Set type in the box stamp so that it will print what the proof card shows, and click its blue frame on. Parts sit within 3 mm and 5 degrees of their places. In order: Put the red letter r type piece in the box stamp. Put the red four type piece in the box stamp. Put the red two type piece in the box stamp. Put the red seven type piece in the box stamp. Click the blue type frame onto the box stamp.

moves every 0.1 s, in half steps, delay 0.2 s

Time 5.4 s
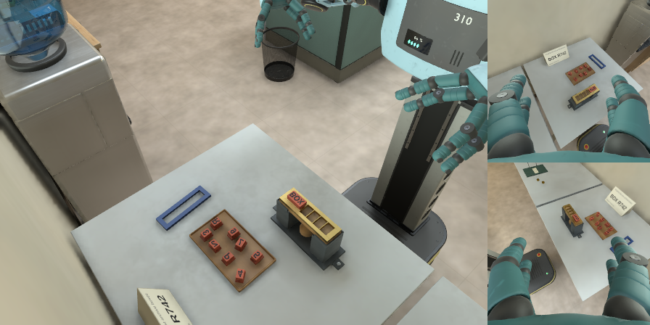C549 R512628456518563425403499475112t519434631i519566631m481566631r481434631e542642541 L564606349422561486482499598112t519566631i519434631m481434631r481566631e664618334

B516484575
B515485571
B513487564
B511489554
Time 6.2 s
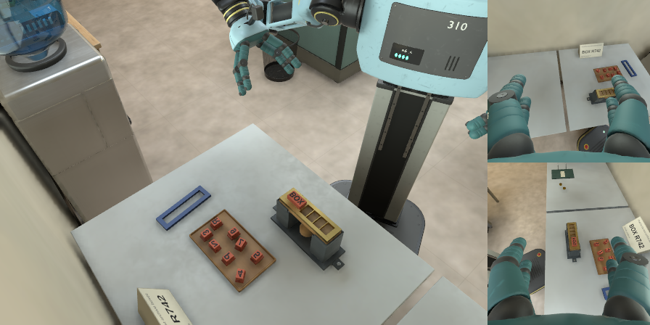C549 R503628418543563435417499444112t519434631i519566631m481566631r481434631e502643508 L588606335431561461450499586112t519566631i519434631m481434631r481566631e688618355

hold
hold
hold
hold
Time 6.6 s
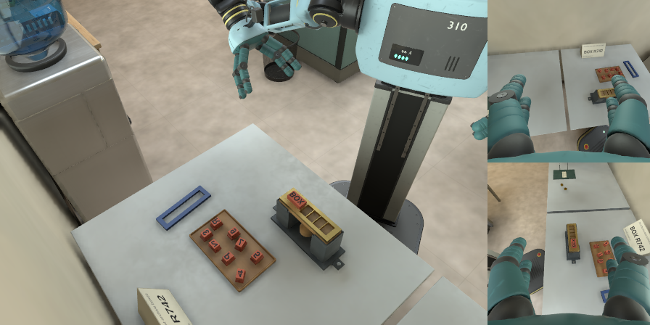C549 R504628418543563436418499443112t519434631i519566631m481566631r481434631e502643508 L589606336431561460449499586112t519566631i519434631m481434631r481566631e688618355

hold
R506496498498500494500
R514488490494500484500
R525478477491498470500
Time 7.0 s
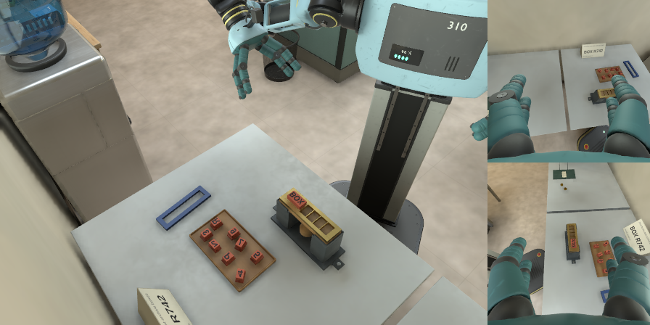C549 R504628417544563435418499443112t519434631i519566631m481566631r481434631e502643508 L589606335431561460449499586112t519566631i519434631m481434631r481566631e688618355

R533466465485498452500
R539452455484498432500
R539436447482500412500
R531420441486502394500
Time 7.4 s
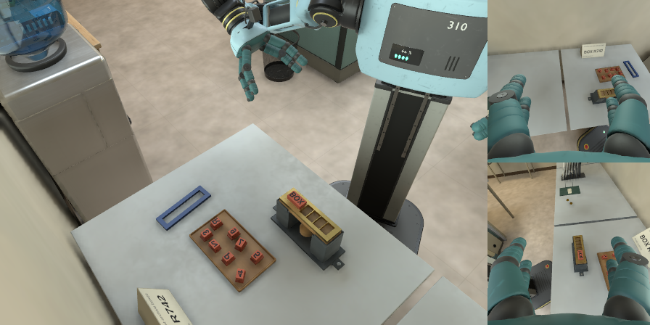C549 R510622411561542432421520442112t519434631i519566631m481566631r481434631e500644506 L589606335431561460449499586112t519566631i519434631m481434631r481566631e688618355

R512410434491504374500e493518474
R484408428501504354500e493520472
R446420415512504336500e493522468
R408450400528504323500e493524464
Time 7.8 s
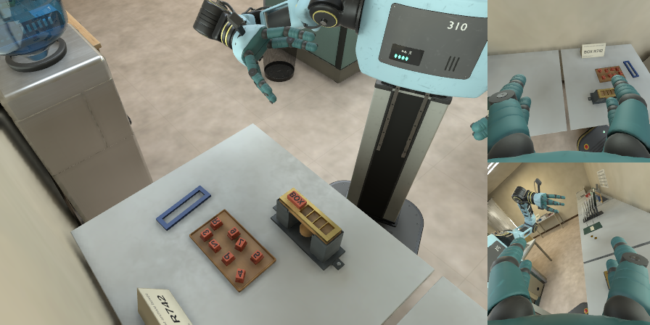C549 R512608401572497431446561441112t519434631i519566631m481566631r481434631e498646501 L589606335431561460449499586112t519566631i519434631m481434631r481566631e688618355

R377504379544504309500e493526462
R359576359565504299500e495526462
R363664345583504292500e495524460
R393758348601504288500e495522460
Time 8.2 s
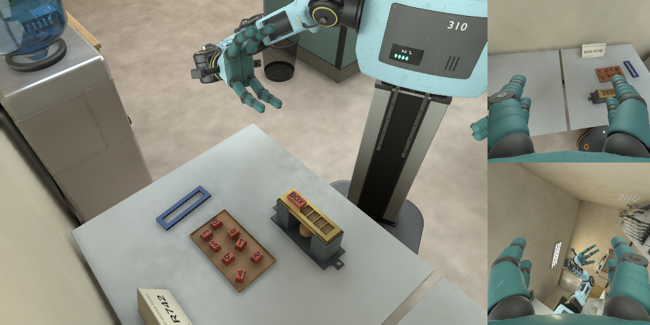C549 R494603381539450423532586461112t519434631i519566631m481566631r481434631e496649494 L589606335431561460449499586112t519566631i519434631m481434631r481566631e688618355

R441834369615504289500e493518460
R478846405619508301500
R497786442608510322500e487510448
R503690464592510344500e483506440
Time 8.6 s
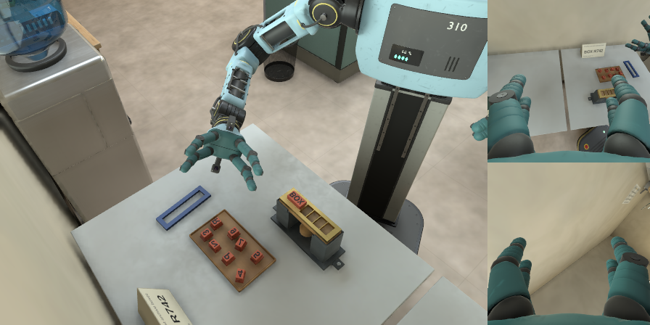C549 R478652357494489401599508493112t519434631i519566631m481566631r481434631e495653487 L589606335431561460449499586112t519566631i519434631m481434631r481566631e688618355

R517600474575508348500e484506434
R532534487564510339500e493514436
R534496505554524341500e507522448
R521484522547538355500e519528462
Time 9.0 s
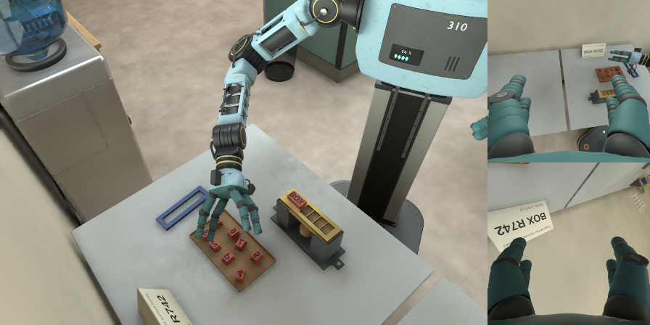C549 R480678351504540409567431473112t519434631i519566631m481566631r481434631e493654477 L589606335431561460449499586112t519566631i519434631m481434631r481566631e688618355

R505486536547550375500e527530475
R493494546547556389500e528532481
R489500552548560399500e530530485
R485504554546560407500e528528489
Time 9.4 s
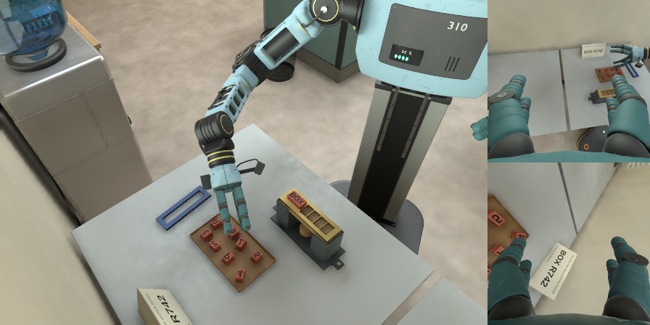C549 R482676357522555420483421441112t519434631i519566631m481566631r481434631e496659472 L589606335431561460449499586112t519566631i519434631m481434631r481566631e688618355

R485506556546558415500e528524489
R487508556542556425500e526522491
R489510554540552433500e524518493
R491510550535546443500e520516494
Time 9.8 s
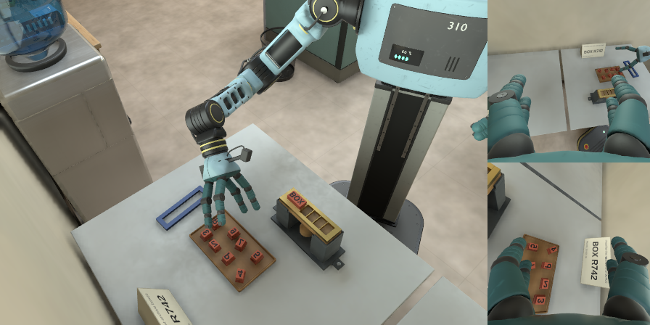C549 R481677365526563427436454438112t519434631i519566631m481566631r481434631e501663471 L589606335431561460449499586112t519566631i519434631m481434631r481566631e688618355

R493510544531540451500e518514494
R495508538527534461500e514510494
R495508530521526470500e512508496
R497504522514518480500e506504496
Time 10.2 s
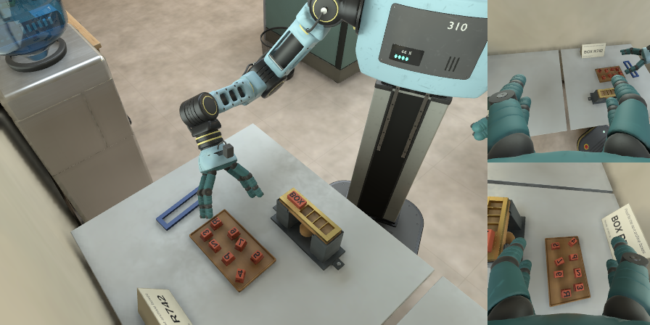C549 R480679373529568432413489451112t519434631i519566631m481566631r481434631e505666470 L589606335431561460449499586112t519566631i519434631m481434631r481566631e688618355

R498502512508510490500
R500500506
hold
hold
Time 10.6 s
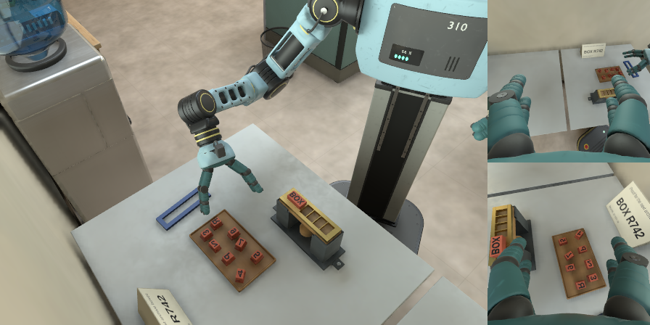C549 R479680376530569435409500458112t519434631i519566631m481566631r481434631e506667470 L589606335431561460449499586112t519566631i519434631m481434631r481566631e688618355

hold
hold
hold
R502498502
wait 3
R498502504t500512500i500488500m500488500r500512500
R494506506
R490510508500498500500t500511500i500489500m500489500r500511500
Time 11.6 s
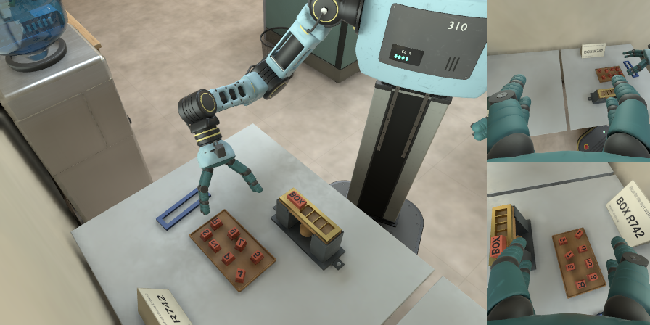C549 R479680376530570435409500458110t519437632i519563632m481563632r481437632e506667470 L589606335431561460449499586112t519566631i519434631m481434631r481566631e688618355

R486514510500496500500t500511499i500490499m500490499r500510499
R482520512500494500500t500511500i500489500m500489500r500511500
R478526511500492500500t500511500i500489500m500489500r500511500
R476532513500490500500t500512500i500489500m500488500r500511500
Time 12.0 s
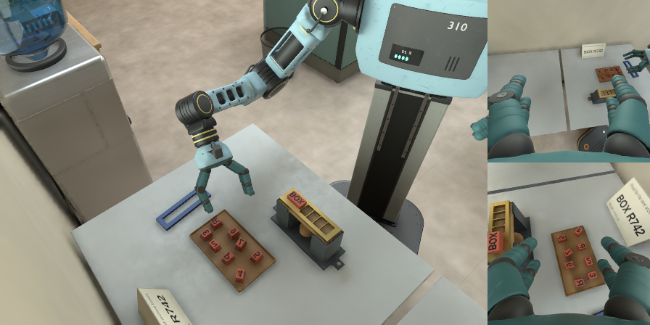C549 R477682377531570435410500456079t519454631i519548631m481549631r481451631e505666470 L589606335431561460449499586112t519566631i519434631m481434631r481566631e688618355

R474536515500488500500t500512500i500489500m500489500r500511500
R472542515502486500500t500512500i500489500m500489500r500511500
R472546515502486502500t500512500i500488500m500488500r500512500
R476548513502486502500t500505500i500488500m500488500r500512500
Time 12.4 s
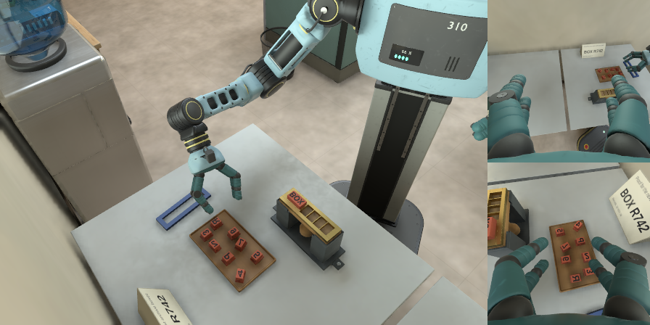C549 R472688379536569438413500450051t519468631i519536631m481536631r481464631e503665469 L589606335431561460449499586112t519566631i519434631m481434631r481566631e688618355

R480548514502486502500t500505500i500494500m500494500r500506500
R484546512502486502500i500494500m500495500r500506500
R488544510502488502500t500507499i500492498m500492498r500508498
R492542506500490502500t500501499i500498499m500498499r500502499
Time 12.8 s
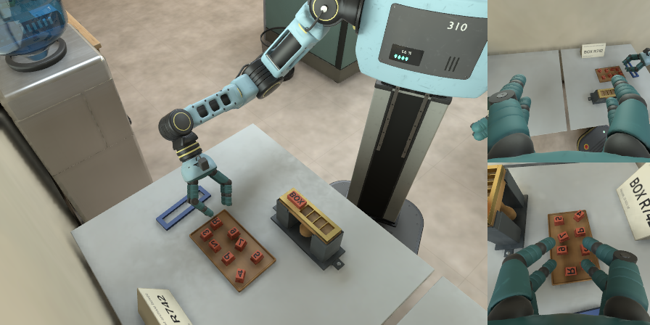C549 R468697381541570442418500443033t519476631i519526632m481526632r481474632e501663467 L589606335431561460449499586112t519566631i519434631m481434631r481566631e688618355

R496538504500492502500t500499500
R498534504r500499501
R500528502500496500500
R500524502
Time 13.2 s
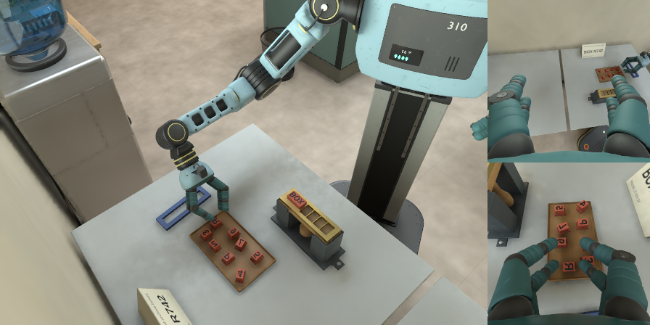C549 R467704382544570444421500439030t519477631i519523631m481523631r481477631e500663464 L589606335431561460449499586112t519566631i519434631m481434631r481566631e688618355

R502520502
R502516502
R502512502
hold
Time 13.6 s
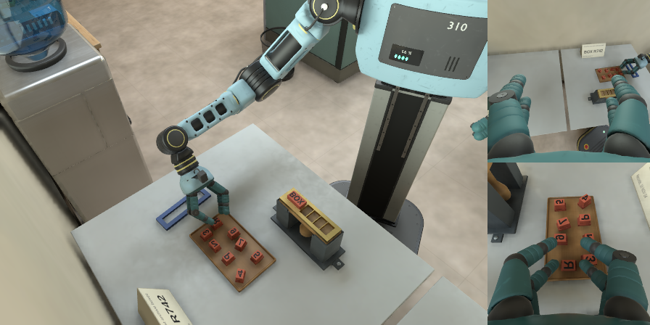C549 R467707382544570444422500438030t519477631i519524631m481524631r481477631e500663463 L589606335431561460449499586112t519566631i519434631m481434631r481566631e688618355

hold
hold
R502510502
R504522504502500502500
R504528504
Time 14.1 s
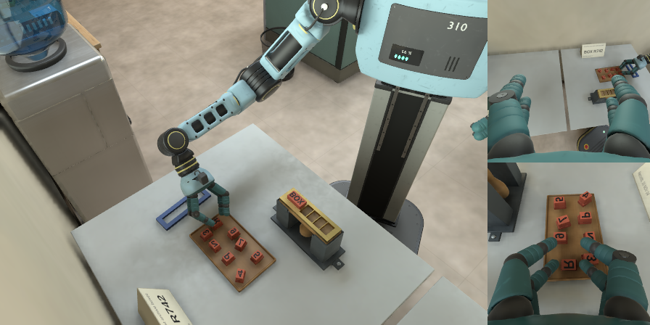C549 R467708382544570444422500438030t519477631i519524631m481524631r481477631e500663463 L589606335431561460449499586112t519566631i519434631m481434631r481566631e688618355

R502526502
R502518502
hold
hold
